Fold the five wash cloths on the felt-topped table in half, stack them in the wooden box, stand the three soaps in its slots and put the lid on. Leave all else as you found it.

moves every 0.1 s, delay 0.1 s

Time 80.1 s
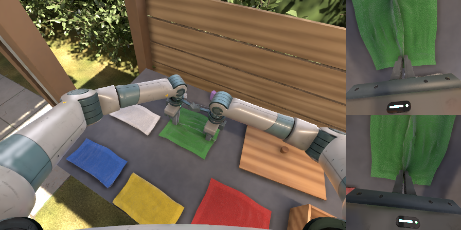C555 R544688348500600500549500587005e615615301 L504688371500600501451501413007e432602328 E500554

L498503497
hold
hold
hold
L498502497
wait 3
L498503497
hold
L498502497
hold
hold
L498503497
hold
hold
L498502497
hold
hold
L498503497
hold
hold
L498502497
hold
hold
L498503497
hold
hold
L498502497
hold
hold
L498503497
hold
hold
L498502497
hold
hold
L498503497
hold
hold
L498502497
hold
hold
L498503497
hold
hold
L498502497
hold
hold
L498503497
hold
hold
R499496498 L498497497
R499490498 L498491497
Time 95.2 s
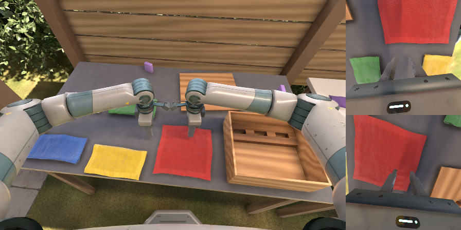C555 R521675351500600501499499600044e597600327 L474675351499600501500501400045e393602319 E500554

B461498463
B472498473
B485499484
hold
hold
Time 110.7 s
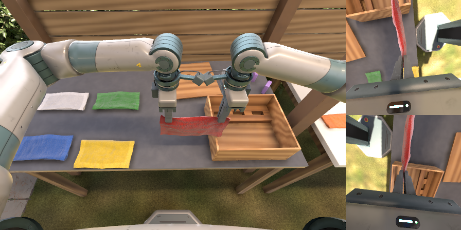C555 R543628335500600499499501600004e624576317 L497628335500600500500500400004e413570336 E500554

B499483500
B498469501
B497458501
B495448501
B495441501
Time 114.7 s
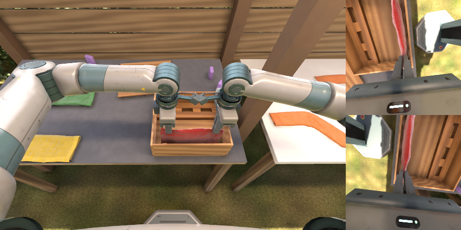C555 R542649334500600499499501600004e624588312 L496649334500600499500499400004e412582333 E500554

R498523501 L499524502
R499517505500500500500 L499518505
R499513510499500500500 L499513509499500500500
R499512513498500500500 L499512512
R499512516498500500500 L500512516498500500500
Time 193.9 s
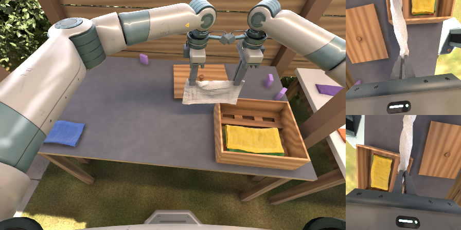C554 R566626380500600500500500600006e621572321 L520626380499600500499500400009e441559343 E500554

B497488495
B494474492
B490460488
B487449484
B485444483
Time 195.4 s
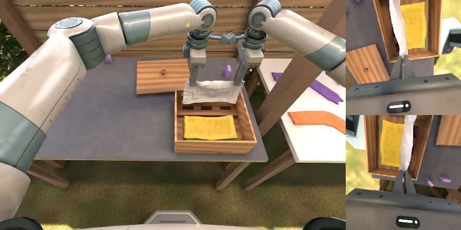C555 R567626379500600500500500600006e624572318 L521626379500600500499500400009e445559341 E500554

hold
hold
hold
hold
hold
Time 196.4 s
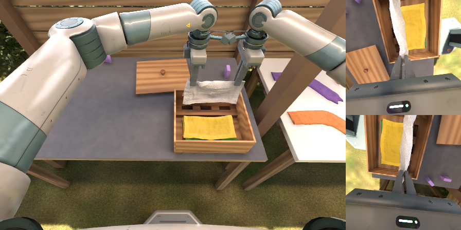C555 R566626379500600500500500600006e624572318 L521626379499600500499500400009e444559341 E500554

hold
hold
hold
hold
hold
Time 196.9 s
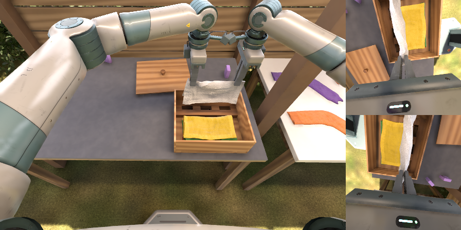C555 R566626379500600500500500600006e624572318 L521626379499600500499500400009e444559341 E500554

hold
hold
R499502499 L499503500
R500507500 L499507500
R500511500 L500511501
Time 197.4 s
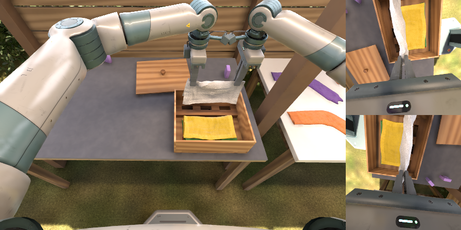C555 R567627379500600500500500600006e624572318 L521627379499600500499500400009e444559341 E500554

R501513500 L500513501
R501514500500501500500 L500514502
R501516500 L500515502
R500517501 L500517502
R500518501 L500518501500501499500
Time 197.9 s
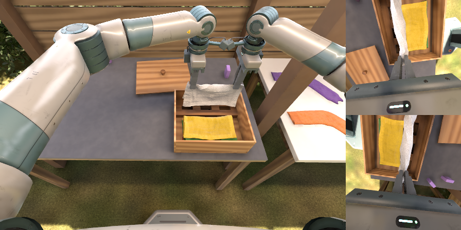C555 R567633379500600499501501600006e624575317 L521632380499600500499500400009e445562341 E500554

R500519500 L499520501
R500521500 L499521500
R499524500501501500500 L498524500
R499526500 L499526500
R499527499 L499527500
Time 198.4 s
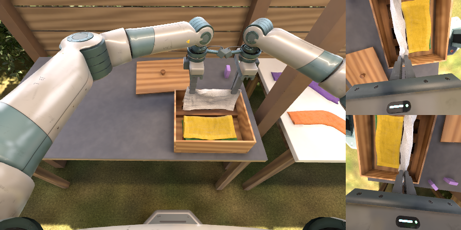C555 R567641380500600500501500600006e623579316 L521641381500600500499500400009e446566340 E500554

R499526498 L499526499
R499520495 L499521495
R499514489 L499515490501500500500
R499507482501500500500 L498508483502500500500
R499504477503500500500 L498504476503500500500
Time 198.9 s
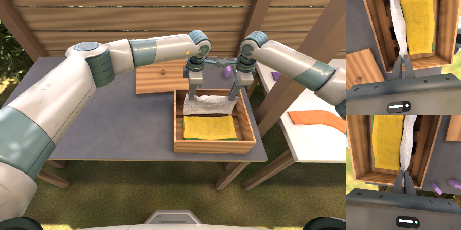C555 R567651378500600500502500600006e623584314 L521650379500600500499500400009e447572339 E500554

R499503473504500500500 L498504472504500500500
R498504472504500500500 L499504471504500500500
R499504472504500500500 L499505472504500500500
R499506473504500500500 L499506473504500500500
R499508473505500500500 L498508473504500500500
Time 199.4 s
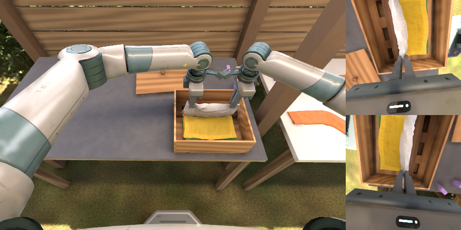C555 R567653369500600505502495600006e629586308 L521653370500600506499506400009e441574339 E500554

R498510474505500500500 L498510473504501500500
R499512475504500500500 L498511475504500500500
R499513477504500500500 L499512476504500500500
R499515478503500500500e508505488 L499515478503500500500
R498516480503500500500 L499517479503500500500
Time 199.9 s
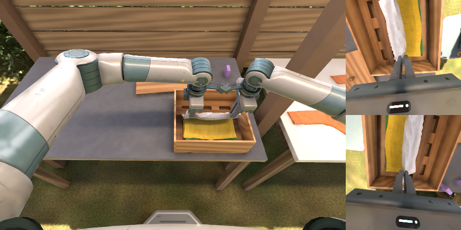C555 R567657359500599512502488599006e635589301 L521657360500599512499512401009e438577338 E500554

R499517481503500500500 L499518481
R499517483 L498518483503500500500
R499517484502500500500 L498518485
R499517486502500500500 L499517486503501499500
R499517487502500500500 L499517487
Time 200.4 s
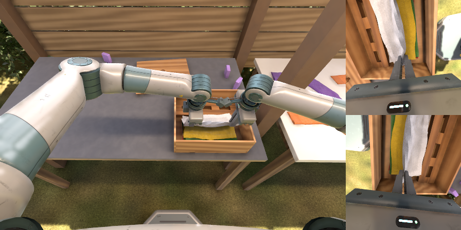C555 R567664353500599515502485599006e637591296 L521665353500599515499515401009e438582337 E500554

R499517488502500499500 L499517488502500500500
R499516489502500499500 L499516488502500500500
R499515490502500500500 L499515489502500500500
R499514490502500500500 L499513490
R499512491502500500500 L499513491502500500500
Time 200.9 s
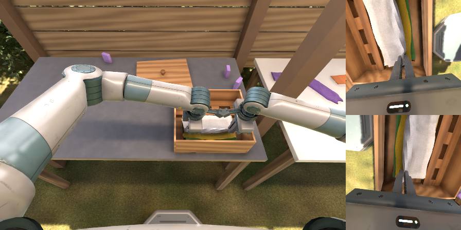C555 R567671349500598518501482598006e638595293 L521671349500598518499518402009e438586335 E500554

R499512491502500500500 L499512492
R499510493 L499511492
R499507495
hold
hold
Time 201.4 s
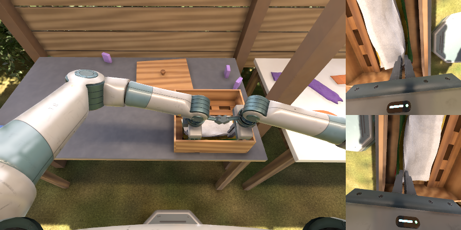C555 R567676346500598520501480598006e639597290 L521676347500598520499520402009e438590334 E500554

hold
hold
R500498497495500500511 L499499497495500500510
R500498494490500500524 L499498494490500500521
R499497493487500500500 L499498493487500500500
R499497492487500500500 L499497492487500500500
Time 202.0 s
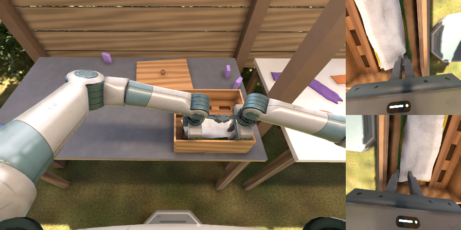C555 R567676345500599514501486599030e638597291 L521676346500599514499514401009e438590334 E500554

R498495494 L499496494
R499493495 L499494495
R499488497 L499488497
R499483498 L499482498
R499476499 L499476499
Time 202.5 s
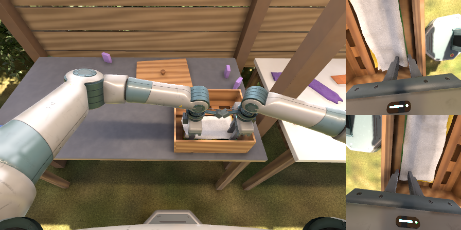C555 R567674343500600504501496600030e637595294 L521674344500600504498504400030e438589334 E500554

R499471499 L499471499
R499466500499500500500 L499467499499500500500
R499464499498500500503 L499464500498500500503
R499463500497500500500 L499463501497500500500
R499465500497500500504 L499465501497500500504
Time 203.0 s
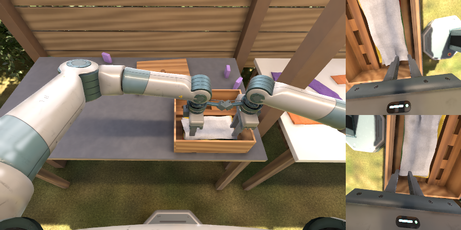C555 R567662343500600503501497600030e638591295 L521662344500600503498503400033e437583337 E500554

R500468502497500500500 L499469502
R499474502 L499474501498500500500
R499482501 L499482501
R499490500
hold
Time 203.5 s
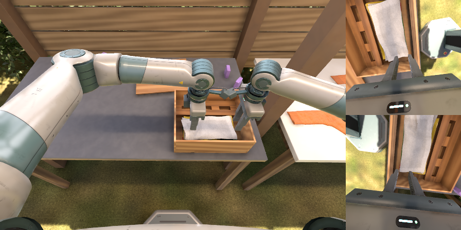C555 R567651344499600500501500600034e638586298 L521651345500600500498500400034e436576338 E500554

hold
hold
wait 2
B500502500
B500507500
B500516500
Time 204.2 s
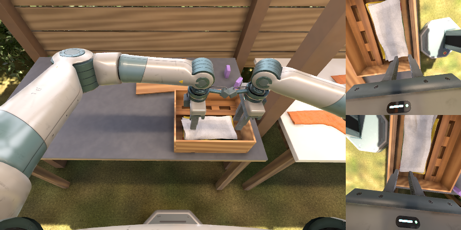C555 R567651344499600500501500600034e638586298 L521651345500600500498500400034e436576339 E500554

R497498499500500499500 B500525500
B500533500
B500541499
B501548499
B501554499
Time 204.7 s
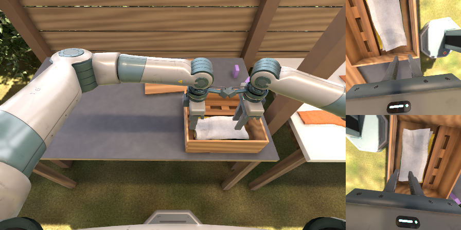C555 R566651344500600500501500600034e640586299 L520651345500600500499500400034e437576338 E500554

B500559500
B500564499
B501569499
B501572499
B500573500
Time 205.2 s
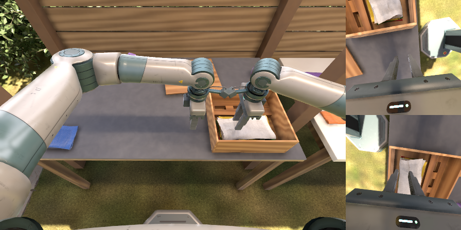C555 R566651344500600500501500600034e641586299 L520651345500600500498500400034e439576339 E500554

B500574499
B501574499
B501573499
B500571500
B500568499
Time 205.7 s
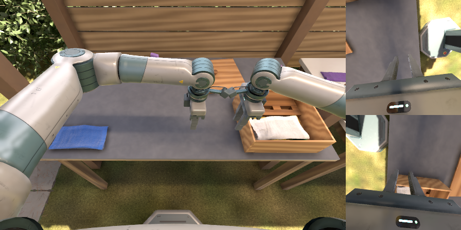C555 R567651344500600500501500600034e642586299 L521651345500600500498500400034e440576339 E500554

B501564499
B501558499
R500500499 B500552500
B500546500
B500539500
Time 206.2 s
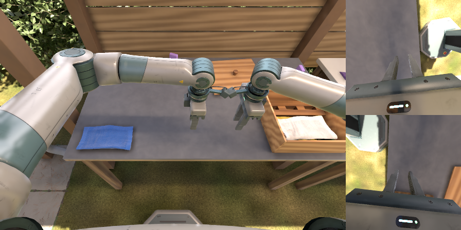C555 R567651344500600500501500600034e642586298 L521651345500600500498500400034e440576338 E500554

B500531499
B500523500
B500515500
hold
hold
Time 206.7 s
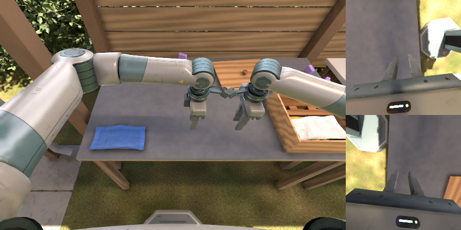C555 R567651344500600500501500600034e640586299 L521651345500600500498500400034e438576339 E500554

hold
hold
hold
hold
R487501498 L487502498
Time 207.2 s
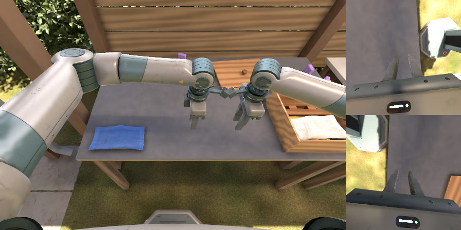C555 R567651344500600500501500600034e638586299 L521651345500600500498500400034e436576339 E500554

R478504497501500500500 L478504497501500500500
R466507496 L465508496
R457509496 L458509496
R451510495502500500500 L450511495501500500500
R446512494 L446512494502500500500
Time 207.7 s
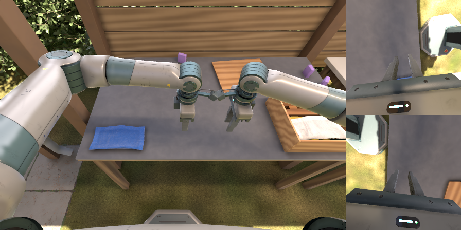C555 R556654344500600501501499600034e633589303 L510654344500600501498501400034e428577338 E500554

R442513494502500500500 L441513494
R438514494502500500500 L438514493502500500500
R434514494502499500500 L433515493502499500500
R431515493503499500500 L430515493
R428516493 L428516493502500500500
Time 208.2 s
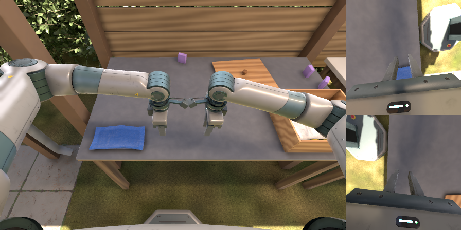C555 R533659342500600503501497600034e616598313 L487659342500600504499504400034e406579332 E500554

R426516492503500500500 L427516493502500500500
R426516493 L426517492502500500500e437496463
R426516493503500500500 L426517493502500500503
R427516493 L427517492502500501500
R429516493503500500500 L428516492502500501500
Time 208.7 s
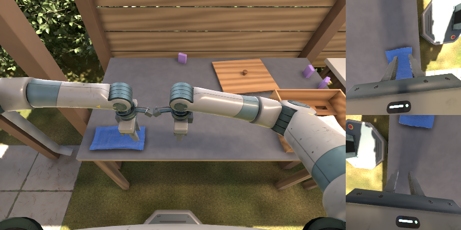C555 R505666339501600507501493600034e590607321 L458666340501600507499507400037e380579318 E500554

R431515493 L431515493502499501500
R434515493503500501500 L433515493502499500500
R438514493 L438514493502499500500e460491457
R442513494503499501500 L441513494502500500500e465489460
R447512495 L447511495502500501500
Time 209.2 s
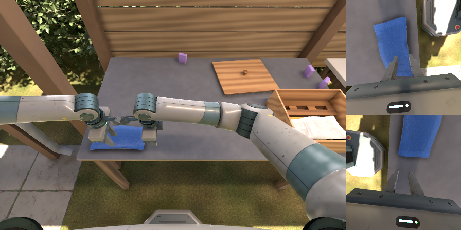C555 R478673337501600509501491600034e564612322 L431673337501600509500509400037e360577300 E500554

R452511495 L451511495502500501500
R457509496502500501500 L456510495
R463507496 L462508496
R475504497 L475505497501500500500
L487502498
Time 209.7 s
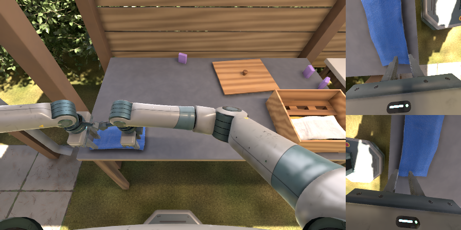C555 R460677336501599511500489599034e545613320 L413677336500599511500511401037e350573287 E500554

hold
hold
hold
hold
hold
R502499499 L502499499
